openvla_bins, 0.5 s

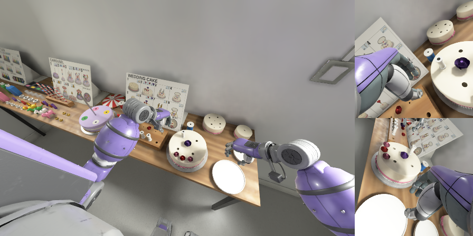R 247 174 513, 0 67 74, -64 -57 51, 38, tips 15 21 124, 24 73 125, 6 73 125, -10 40 66. L -63 46 592, 2 67 74, -53 63 -56, 31, tips 15 -24 125, 24 -70 125, 6 -70 126, -10 -40 66. Base. Head 20 48. Camera 635, 0 -67 -74

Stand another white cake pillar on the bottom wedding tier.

128 128 128 128 128 128 101 128 128 128 128 128 128 128 128 128 128 128 128 63 147 149 128 126 129 83 128 128 128 128 128 128 128 128 128 128 128 128 128 128 128 128 128
